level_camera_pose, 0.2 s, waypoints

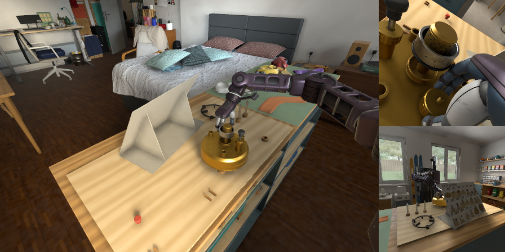R 150 455 621, 10 98 -14, -81 0 -58, 34, tips 13 16 105, 20 62 105, 5 62 105, -8 33 56, -18 33 50. Base. Camera 573, -1 58 82, 100 1 0
R537614405510598486419500442034t500500500i500500500m500500500r500500500l500500500 B500500500

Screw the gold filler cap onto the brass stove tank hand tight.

R537614405510598486419500442016t501510498i499495499m500495498r500500498l500500499
